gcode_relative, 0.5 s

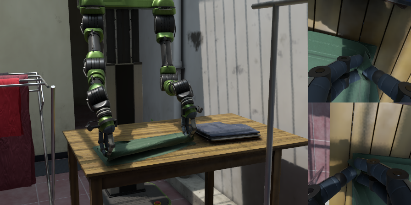R 774 -334 860, 0 0 -100, -98 -21 0, 0, tips 0 -12 144, 12 0 145, -12 1 145. L 643 108 851, 0 0 -100, 99 14 0, 0, tips 0 12 144, 12 -3 146, -12 -3 146. Base. Camera 2160 -666 1328, -92 36 -18, 37 93 -1

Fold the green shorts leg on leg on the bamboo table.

T1 G91 G1 X9.3 Y-3.0 Z-1.4
T2 G91 G1 X3.0 Y0.3 Z-1.1 A-0.1 B0.0 C-0.1 S0.0
